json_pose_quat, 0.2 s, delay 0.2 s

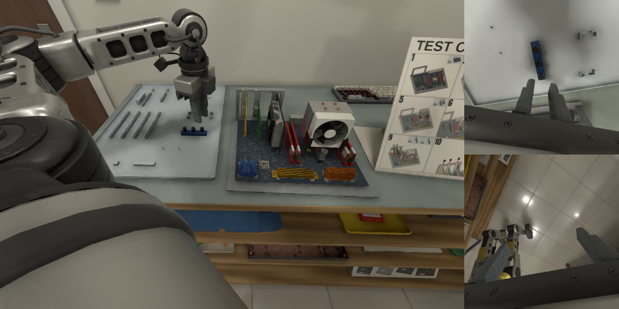R 333 -439 272, 0 0 -100, 0 -100 0, 110. L 352 455 72, 1 0 -100, 93 36 1, 24. Base. Head 46 45. Camera 96 59 374, 49 51 -70, 72 -69 0
{"right": {"position": [0.333, -0.439, 0.272], "rotation": [0.000, 1.000, 0.000, 0.000], "gripper": 0.110}, "left": {"position": [0.352, 0.455, 0.072], "rotation": [0.002, 0.565, 0.825, 0.002], "gripper": 0.024}, "base": [0.000, 0.000, 0.000], "head": [0.809, 0.779]}

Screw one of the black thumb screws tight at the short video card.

{"left": {"position": [0.350, 0.456, 0.068], "rotation": [0.001, 0.558, 0.830, -0.001]}, "head": [0.807, 0.779]}
